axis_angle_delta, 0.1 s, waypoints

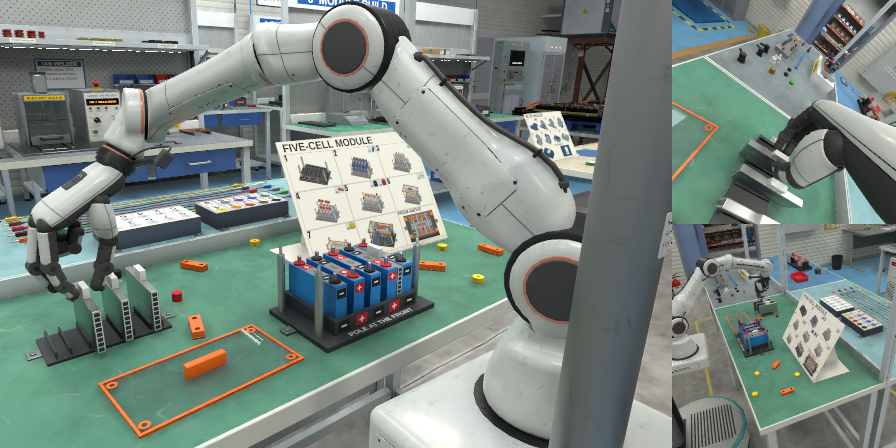R 628 419 102, 0 0 -100, -7 100 0, 19, tips 21 46 176, 34 86 178, 9 87 178, -14 57 94, -30 56 84. Base. Camera -211 521 438, 77 -56 -30, -58 -81 1

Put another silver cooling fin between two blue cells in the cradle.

position: 0.0 0.0 0.1; rotation: 0.34 -0.86 -0.39 0.1; gripper: 1.4; thumb: 0.0 0.3 0.0; index: 0.0 -0.4 0.0; middle: 0.0 -0.4 0.0; ring: 0.0 0.0 -0.1; little: 0.0 0.0 0.0
base: 0.0 0.0 0.0
